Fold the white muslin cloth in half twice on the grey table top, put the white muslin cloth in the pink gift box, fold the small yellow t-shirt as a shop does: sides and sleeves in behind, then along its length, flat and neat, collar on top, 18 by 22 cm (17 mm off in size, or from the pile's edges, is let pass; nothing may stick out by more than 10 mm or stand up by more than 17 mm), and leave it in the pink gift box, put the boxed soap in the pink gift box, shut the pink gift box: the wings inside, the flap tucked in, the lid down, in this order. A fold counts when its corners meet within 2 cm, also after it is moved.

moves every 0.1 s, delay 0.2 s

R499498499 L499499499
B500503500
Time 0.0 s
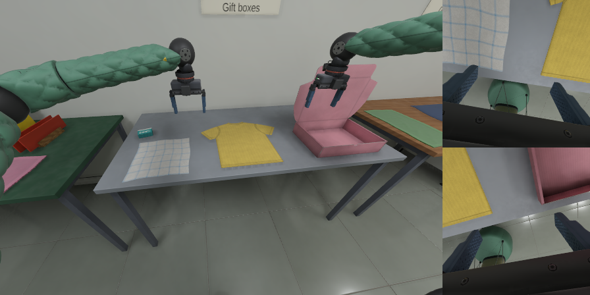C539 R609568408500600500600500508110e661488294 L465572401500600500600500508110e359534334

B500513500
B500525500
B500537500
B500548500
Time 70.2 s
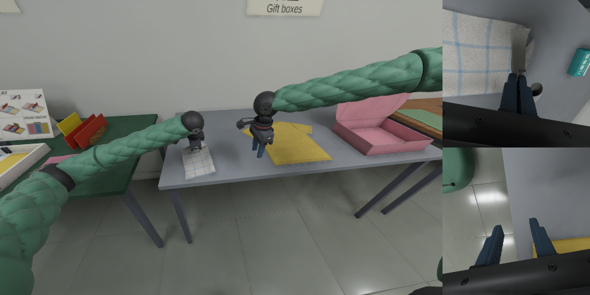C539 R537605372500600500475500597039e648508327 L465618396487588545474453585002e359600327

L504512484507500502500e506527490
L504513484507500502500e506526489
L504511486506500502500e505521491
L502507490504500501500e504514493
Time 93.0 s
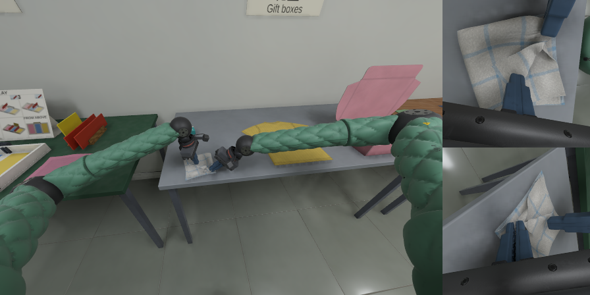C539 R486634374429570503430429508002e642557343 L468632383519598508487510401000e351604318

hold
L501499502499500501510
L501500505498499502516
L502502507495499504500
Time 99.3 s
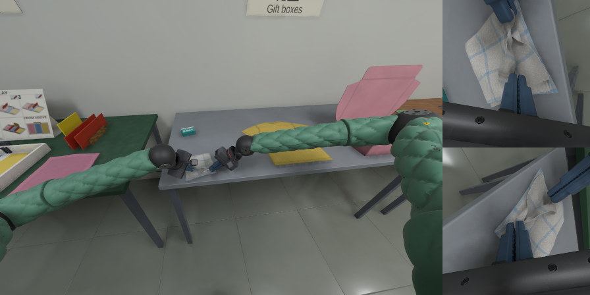C539 R486634375429570503430429508002e642558343 L463632372529579553466561428001e332606293

L500501497504501500500
L500499499
hold
hold
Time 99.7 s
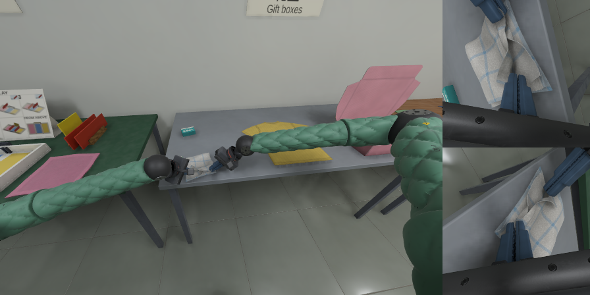C539 R486634375429570503430429508002e642558344 L463633370532574559464567435001e331607290

hold
R498498499500500500510 L502497502500500500510
R497497499 L504495505500500500522
R496496499 L504493506
R497495499500500500518 L503493505500500500527
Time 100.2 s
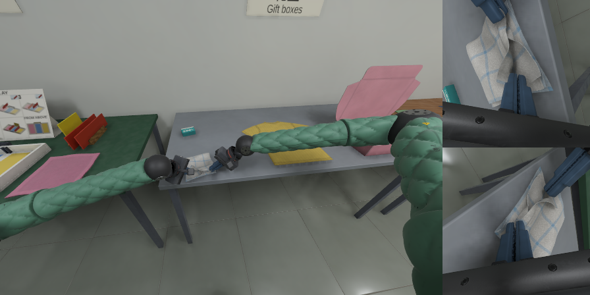C539 R486634375429570503430429508002e641558344 L463632371532574559465567435001e331607291

R498495499 L502493502
R501496499 L501495499
R506497498 L497496493
R512497498 L494498488
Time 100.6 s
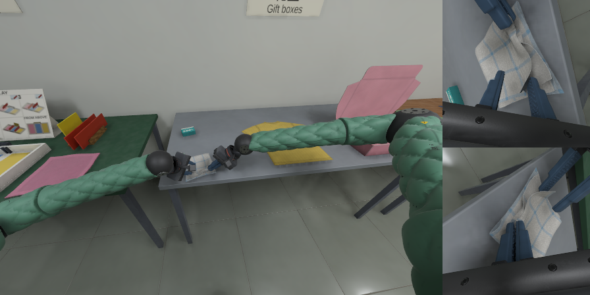C539 R485633375429571503430429508002e641557344 L464630373532574559465567434036e332607292

R514498498e507500494 L493498485
R513498498 L493499485500500500497
R512497499 L492499485
R511497499 L493500485500500500493
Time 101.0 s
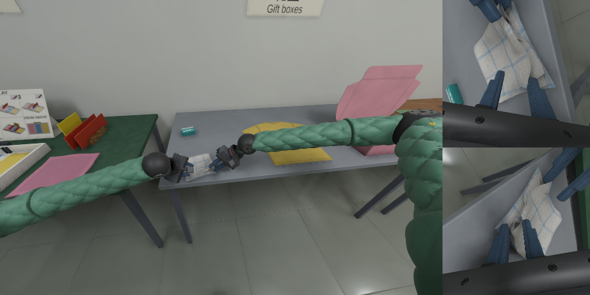C539 R488632375429570503430429508020e644556342 L462630369532574559465567435036e330606289

R510496499 L493500485
R509495498 L493500485500500500497
R509495498 L493500485
R509495498 L493500486
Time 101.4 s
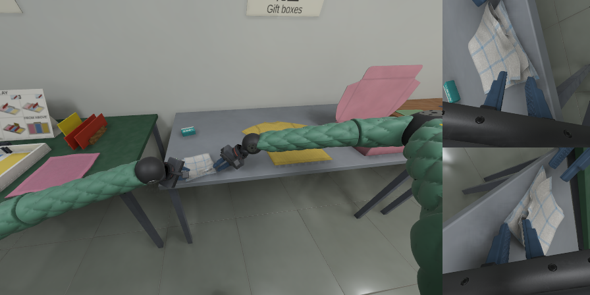C539 R493631375429570503430429508020e648556339 L459630364532574559465567434029e326604284

R507496499 L495500489
R504496499 L497500492
L498500496
L499499498
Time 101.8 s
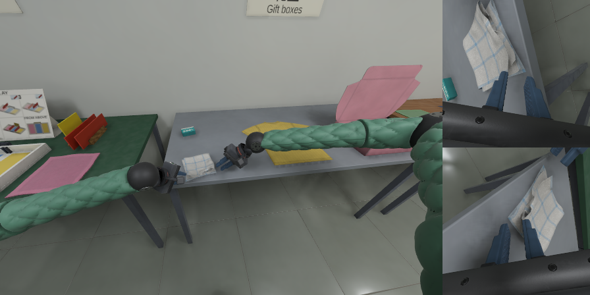C539 R496629374429571503430429508020e651556336 L456630358532574559465567435026e323603279

hold
R501499499
R501498499500500499496
R499496501500500496500 L500498499501500499500
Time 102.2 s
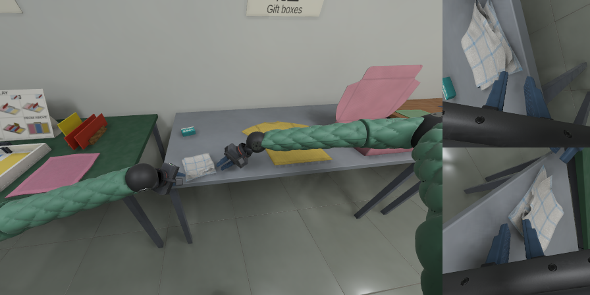C539 R497629374429571503430429508020e652556336 L455631357532574559465567434026e322602278

R497493503500500492490e486484513 L500498500503500499500
R495491504499500487500 L499497501504500498500
R493489504499500484497 L500497502504500498500
R491491505499500483500 L500497502504500498500
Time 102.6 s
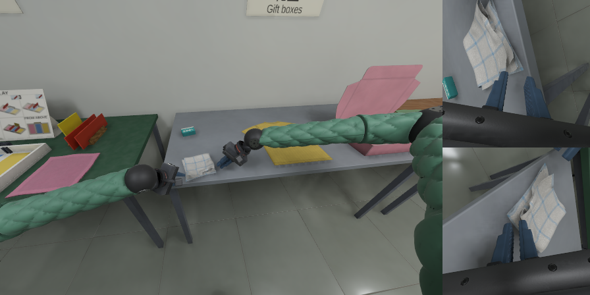C539 R496628376435576503425435509010e649553338 L455630358532573561465569436026e322602277

R491494505500500482500 L500498503505500498500
R488497504500500483500e457475526 L501498503506500497500
R486499503500500485495e457477524 L502498503506500497500
R486501503499500485500 L504498503506500497500
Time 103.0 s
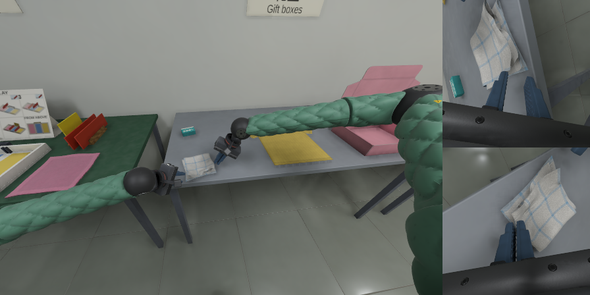C539 R492625378458591502410458509004e633538349 L455630359535567566468575441026e321603273

R488503502499500485500 L505498505506500497500
R492508500500500489500 L505500506504500497500
R498512498500500493500 L505501507503500498500
R502515497 L505502506
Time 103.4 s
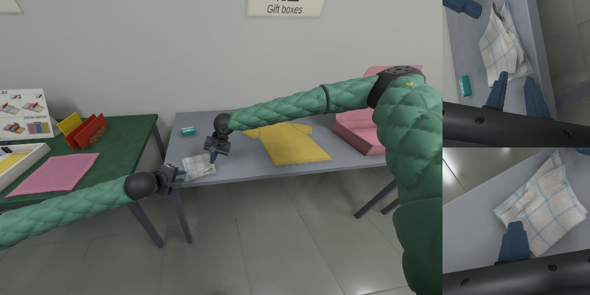C539 R487627379476597501403476509000e617531357 L457630362538560570472580447026e322606272

R502516496 L505502505
R501513496e494508504 L504501503
R500508496 L502500501
R500503498 L501500500
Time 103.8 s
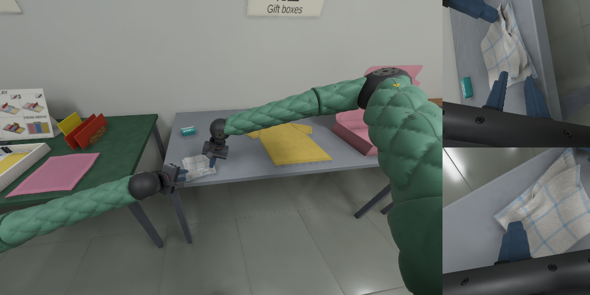C539 R487634378479598501403479509000e614534358 L458631364538559571472581448026e323608273

hold
L501499499
hold
hold
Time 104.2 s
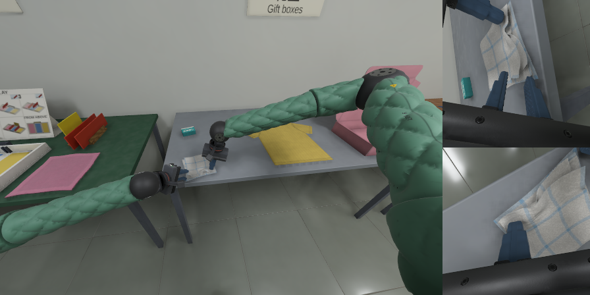C539 R487635378479598501403479509000e614534358 L459631364539559571473581448026e324608273

hold
L502498499
R502498499
hold
hold
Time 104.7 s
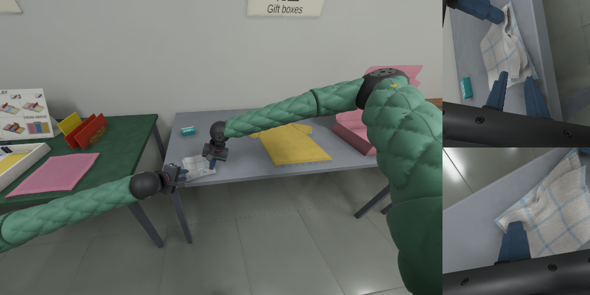C539 R487635378479598501403479509000e614534358 L459631364539559571473581448026e323608273

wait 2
R501500499
R501501499
R501502500
R501502500
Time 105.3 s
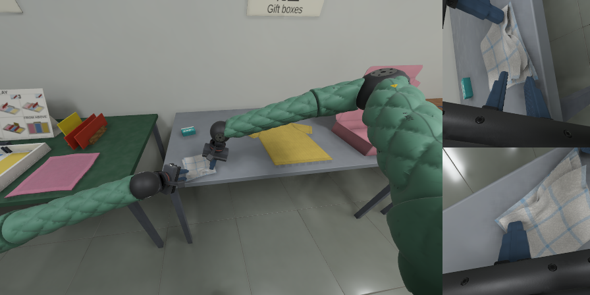C539 R487635378479598501403479509000e614534358 L459631364538559571473581448026e324608273

R501501499
R501501499
R501501499
R501501499
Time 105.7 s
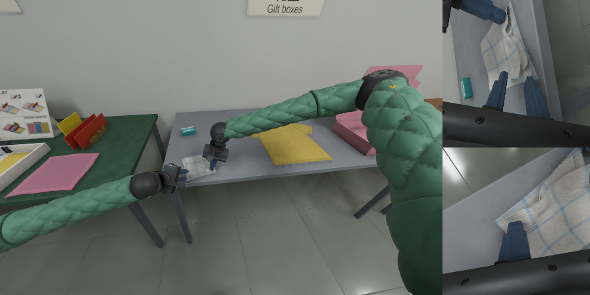C539 R487636378479598501403479509000e614535358 L459631364538559571472581448026e324608273

hold
hold
R501501499 L502501501
L503502502
L504501504
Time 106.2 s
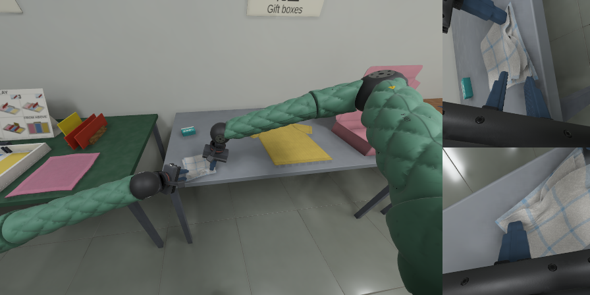C539 R487637378479598501403479509000e614535359 L459631365538559571472581448026e324609274

L504500505
L504499507
L505499507
L505498506
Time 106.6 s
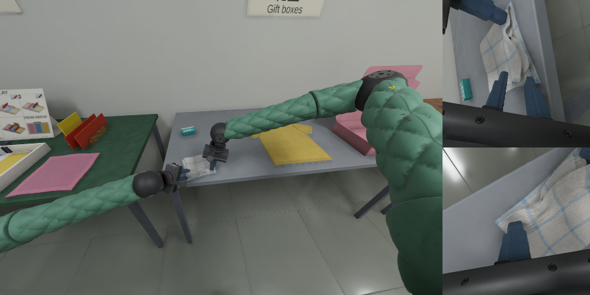C539 R487637378479598501403479509000e614535359 L460632366538559571472581448026e325610275

L505498506
L504498505
L503499503
hold
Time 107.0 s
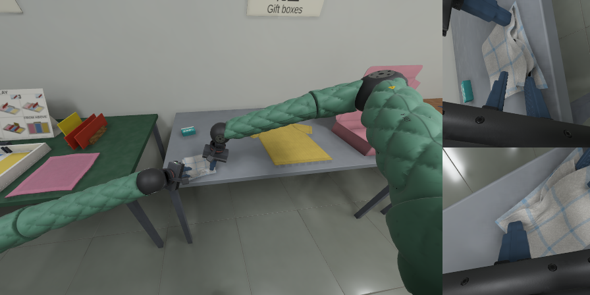C539 R487637378479598501403479509000e614535359 L462632370539559571473581448026e327611278

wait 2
L500500498500500500490
L500501497500500500483
L500501497
L500501497500500501475
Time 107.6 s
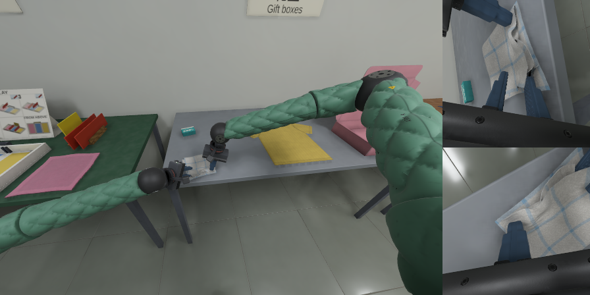C539 R487637378479598501403479509000e614535359 L462633370539559571473581448026e327611278

L500501497
L500501497
hold
hold
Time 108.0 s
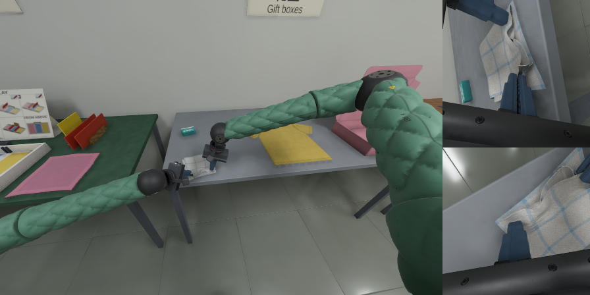C539 R487637378479598501403479509000e614535359 L461634369538559571472581448002e327611277

hold
L501499498
L501498496
L501498493
L502498492
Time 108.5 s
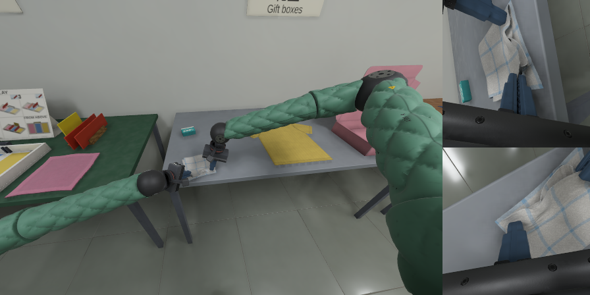C539 R487637378479598501403479509000e614535359 L461634368538559571472581448002e326611277

L503499491e499499500
L503500492
L502500493
R501502499 L501500495
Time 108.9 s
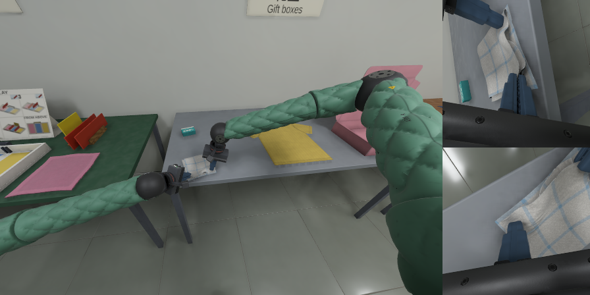C539 R487637378479598501403479509000e614535359 L462634365538559571472581448002e326611276

hold
R501501499
hold
L502499499
L502499499500500500510
L502497501500500500508
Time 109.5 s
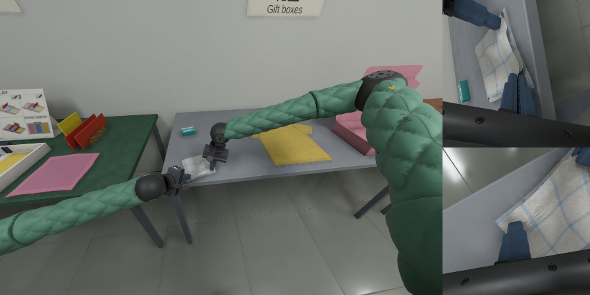C539 R487637378479598501403479509000e614535359 L462634364538559571472581448002e326611276

L502494502500500500513
L501494498
L498496493
L495497487
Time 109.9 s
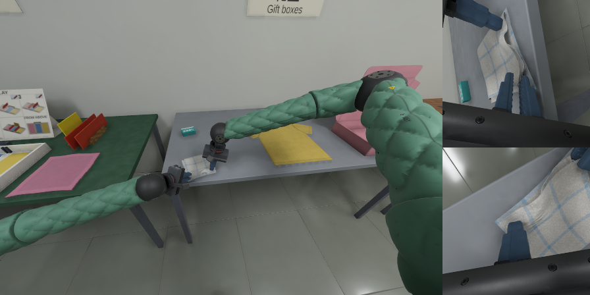C539 R487637378479598501403479509000e614535359 L462633365538559571472581448010e326611277

L493498484
L494497487495499498500
L495495494489497497497
L497490499485496496500
